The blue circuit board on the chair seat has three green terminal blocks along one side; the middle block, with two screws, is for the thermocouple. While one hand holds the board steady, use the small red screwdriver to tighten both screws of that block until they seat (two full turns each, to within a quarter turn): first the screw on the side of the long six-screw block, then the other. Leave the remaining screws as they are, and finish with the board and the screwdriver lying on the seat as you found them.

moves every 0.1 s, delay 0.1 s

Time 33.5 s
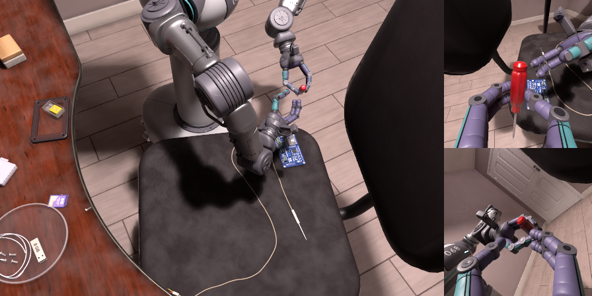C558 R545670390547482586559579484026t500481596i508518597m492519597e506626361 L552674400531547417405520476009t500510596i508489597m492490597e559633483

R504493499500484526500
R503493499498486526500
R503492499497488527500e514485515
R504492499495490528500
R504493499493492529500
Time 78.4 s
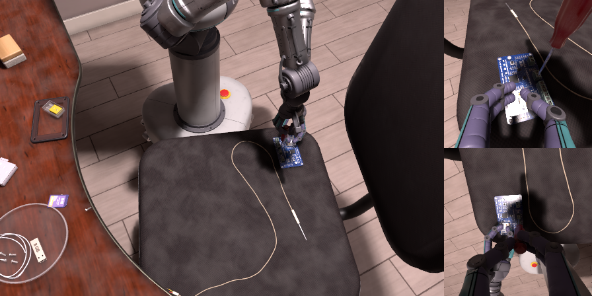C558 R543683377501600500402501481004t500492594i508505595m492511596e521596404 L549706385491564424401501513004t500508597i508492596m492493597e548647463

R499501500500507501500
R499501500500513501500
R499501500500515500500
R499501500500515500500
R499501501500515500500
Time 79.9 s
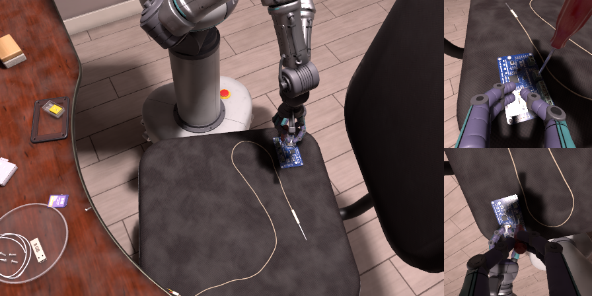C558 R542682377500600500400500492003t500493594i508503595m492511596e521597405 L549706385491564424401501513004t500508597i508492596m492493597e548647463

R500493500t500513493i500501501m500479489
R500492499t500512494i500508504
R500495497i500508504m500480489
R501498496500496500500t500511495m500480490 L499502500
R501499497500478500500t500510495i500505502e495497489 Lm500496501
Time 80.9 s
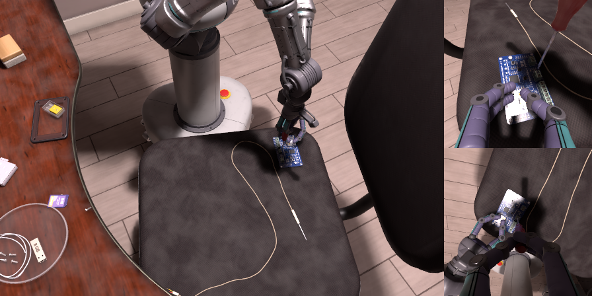C558 R543680376501600500441501419002t500493594i508501594m492512596e516593397 L549706385491564424401500513005t500508597i508492596m492491597e548647463

R501500501500448500500 L500503500
R500500502500448500500 Lm500498502
R500499502500448500500
R500499502500448500500t500507497
R500500502500449500500
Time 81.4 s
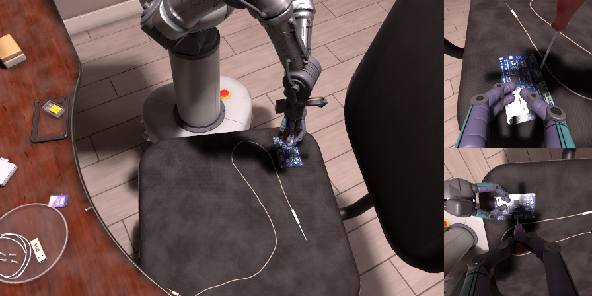C558 R544680377500600501536501407002t500493594i508502594m492512596e512593389 L550706385491564424401501513004t500508597i508492596m492492597e548647463

R499500501501449500500
R499500501501448500500
R499500501500448499500e490504482 L499502500
R498500501500448499500
R498500500500448500500i500507503m500483492
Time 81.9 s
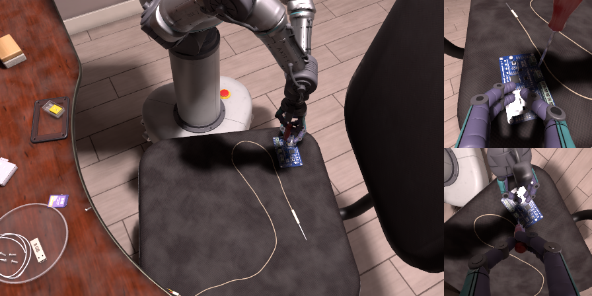C558 R543680377500600501598500479003t500493595i508502595m492512596e507594380 L550706385491564424401501513004t500508597i508492596m492493597e548647463

R498500500500449500500
R498500500500449500500
R498500500500448500500t500507497i500506502m500484492
R499500499500448500500
R499500499500448500500t500506497i500505502
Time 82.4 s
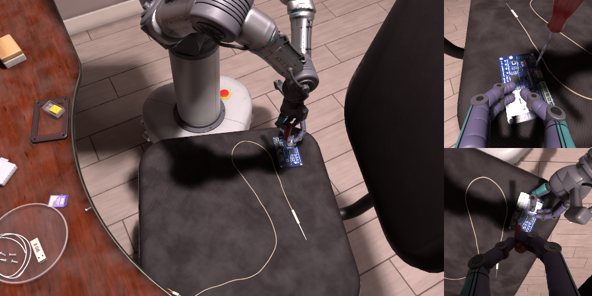C558 R542680377499600501571500571004t500492595i508503595m492512596e503598372 L550706385491564424401501513004t500508597i508492596m492493597e548647463

R499500499500448500500m500485493
R499500499500448500500
R499500498500448499500
R500500498500448499500t500508497e492511487
R500500498500448500500
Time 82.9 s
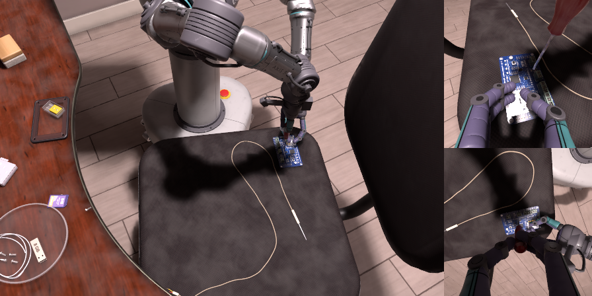C558 R542680376500600500479500598004t500492595i508504596m492511596e499603365 L550706385491564424401501513004t500508597i508492596m492493597e548647463

R500500498500448500500
R501499499500448500500
R501499499500448500500
R501500499500448500500t500506497m500486494
R502500499500448500500e497510494
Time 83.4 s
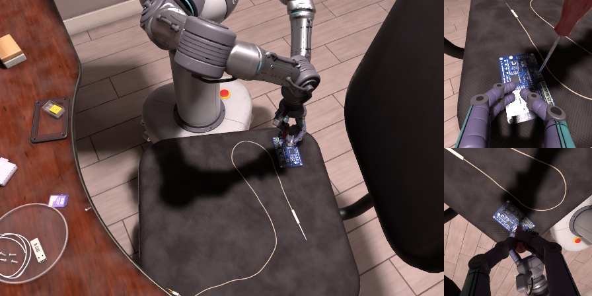C558 R542680376500600500407500536004t500492595i508504596m492511596e497608362 L550706385491564424401501513004t500508597i508492596m492493597e548647463

R502500499500451499500t500505497m500487494
R501502500500470499500
R500503500500490500500
R500502500t500508496i500504501m500486494
R500500500500500500500t500509496i500502501m500485494
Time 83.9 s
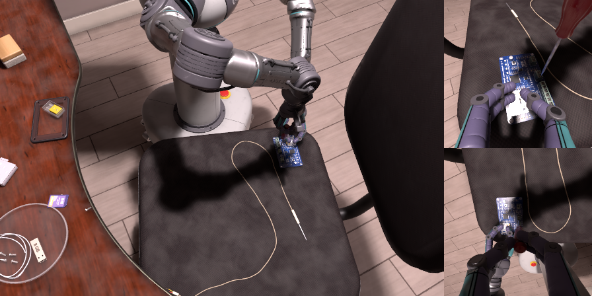C558 R542681375500600500402500480004t500492595i508504596m492511596e496610360 L550706385491564424401501513004t500508597i508492596m492493597e548647463

Rt500510495m500485493
R500500500t500511495i500500501m500483492
R500500500500499500500
R500501501498494499500i500501500
R500501503495489499500t500509496m500484493
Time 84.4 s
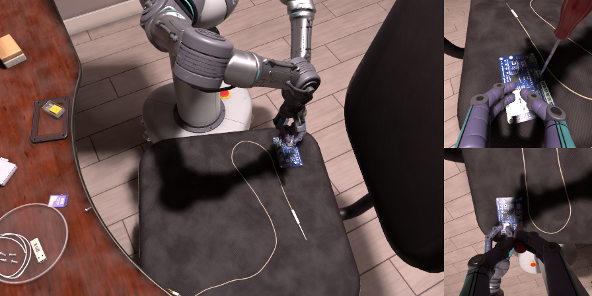C558 R543681375501600499402500478003t500492595i508503596m492511596e497610361 L550706385491564424401501513004t500508597i508492596m492493597e548647463

R499501504494487499500t500508496i500503501
R499501503494487498500m500485493
R499501503494487498500
R499502503495488499500t500508497
R499501502497493499500
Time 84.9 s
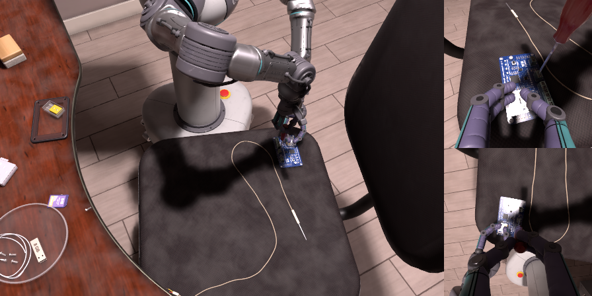C558 R542681377505599489410500455004t500492595i508504596m492511596e498608362 L550706385491564424401501513004t500508597i508492596m492493597e548647463

Rm500485494
Ri500503501
Rt500507497m500486494
Rt500506497m500488495
Rt500505497i500504501m500489496
Rt500505498
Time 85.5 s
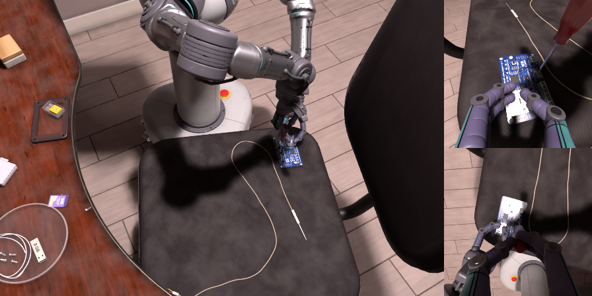C558 R542681377506599487412499452004t500492595i508504596m492512596e498608363 L550706385491564424401501513004t500508597i508492596m492493597e548647463

R501501500m500488495
Rt500506497i500503501m500486494
Rt500507497
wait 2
R499500501
Lm500497501
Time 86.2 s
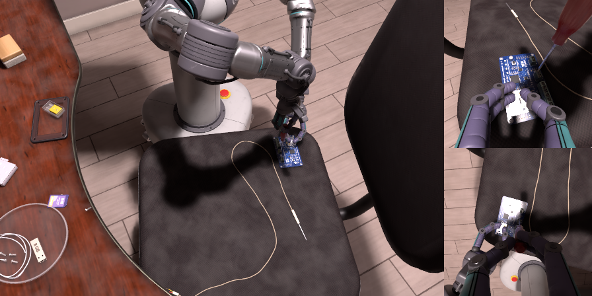C558 R542682378506599487412499452004t500492595i508504596m492512596e498608363 L550706385491564424401501513004t500508597i508492596m492493597e548647463

R500500501
R500500502
hold
Lm500497502
hold
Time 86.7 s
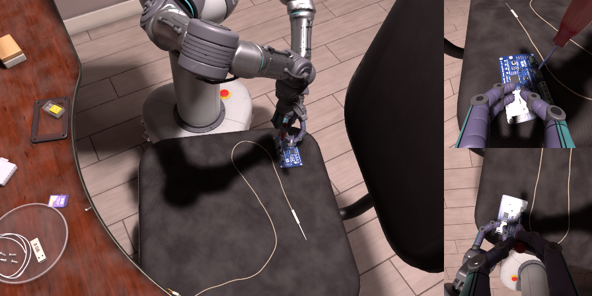C558 R542682378506599487412499452004t500492595i508504596m492512596e499608363 L550706385491564424401501513004t500508597i508492596m492492597e548647463

L499503500
hold
Rt500509495i500501500m500484493 L499502500
Rt500516491i500495498m500480490
Rt500517489i500494497m500478488
R500499500t500518489i500494498m500477488
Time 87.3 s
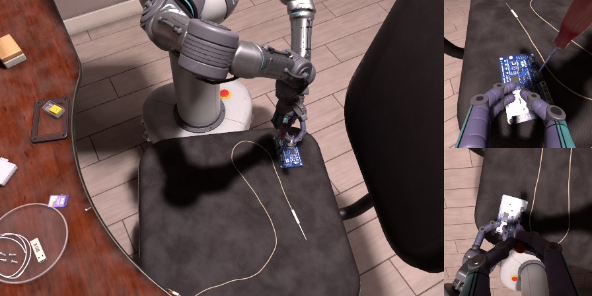C558 R542682378506599487412499452003t500493595i508503595m492511596e499608363 L550706385491564424401501513004t500508597i508492596m492492597e548647463

Ri500497499m500476487
R500498500t500516491i500492495m500477488
Rm500476487
hold
R500499500
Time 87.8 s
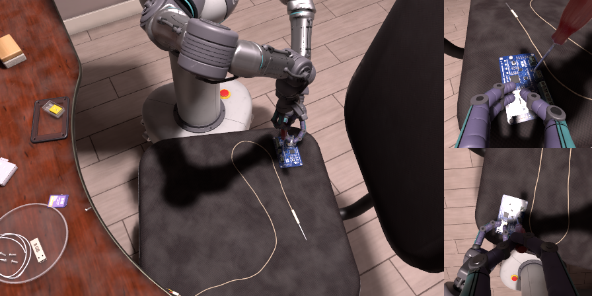C558 R542681378506599487412499452000t500494594i508497592m492512597e498607363 L550706385491564424401501513004t500508597i508492596m492492597e548647463

hold
hold
L499499500t500502500i500499501m500496502
R500498499t500517489i500494496m500475486 L499496501t500505499i500496500m500491501
R500487500 L500489504t500508499i500492500m500488500
R500476503501502500500 L501482509t500510500i500490500
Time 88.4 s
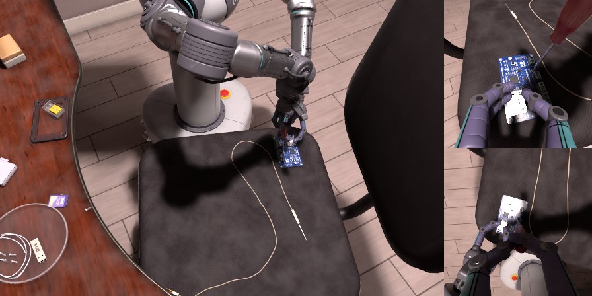C558 R542679378506599487412499452000t500494594i508497592m492512597e497606363 L549704386490564424401500513013t500512596i508489597m492485598e549644464

R501476509507507499500t500518489i500493496m500474485e489496497 L501478514498502501500t500509500i500491500m500494499
R502482515513512498500 L500475518496504503500
R503489518516515498500t500519488i500493495 L500472522494505503500
R504495519516516498500m500473484 L500469524492506502500
R503497517514515499500 L499469523490506501500
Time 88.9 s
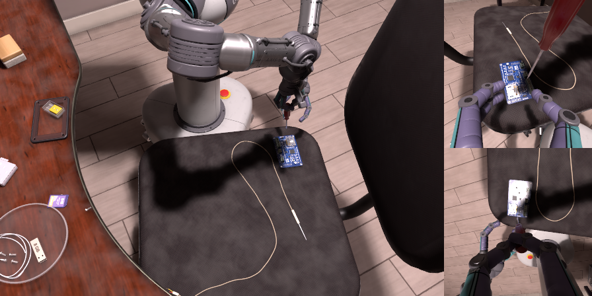C558 R543670386509599508404510474000t500494594i508496592m492512597e493606361 L549689396482557420402498520030t500521596i508480597m492480597e558635478

R503497515513513499500 L500471522489506500500
R503497513512512499500 L500475520490505499500
R502497511510510500500 L500479517490504498500
R502497509508508500500 L499482514491504498500
R502498508507507500500 L499485512493503498500
